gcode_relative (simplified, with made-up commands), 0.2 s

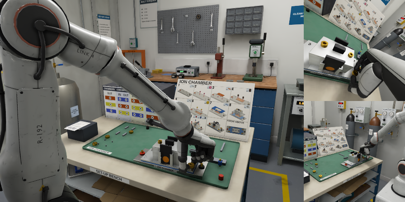R 527 -183 28, 0 0 -100, 94 -34 0, 11, tips 24 44 154, 25 89 156, 9 62 104, -14 57 93, -30 56 82. Base. Camera -169 -343 491, 88 40 -27, 40 -91 -3

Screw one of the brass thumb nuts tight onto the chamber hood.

G91 G1 X3.3 Y-7.3 Z0.6 A-0.2 B0.1 C5.1 S10.7
M100 (middle) 0.2 -0.1 1.1
M100 (ring) 0.0 0.1 1.0
M100 (little) -0.3 0.1 1.2
